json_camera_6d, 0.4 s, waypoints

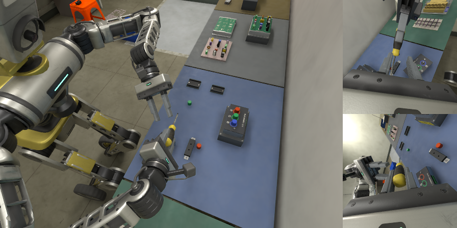R -8 69 557, 23 -51 83, 45 81 38, 24. L -26 5 591, 32 95 0, -87 29 40, 37. Base. Camera 1382, -4 -58 -81
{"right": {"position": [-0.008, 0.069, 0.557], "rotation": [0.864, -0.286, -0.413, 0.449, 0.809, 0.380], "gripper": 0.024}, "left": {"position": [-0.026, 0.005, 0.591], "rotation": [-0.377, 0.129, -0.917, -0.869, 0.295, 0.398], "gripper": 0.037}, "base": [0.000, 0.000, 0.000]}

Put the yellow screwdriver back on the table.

{"right": {"position": [-0.008, 0.069, 0.557], "rotation": [0.865, -0.286, -0.413, 0.449, 0.809, 0.380], "gripper": 0.000}, "left": {"position": [-0.015, 0.003, 0.586], "rotation": [-0.380, 0.134, -0.915, -0.867, 0.295, 0.403], "gripper": 0.037}, "base": [0.000, 0.000, 0.000]}
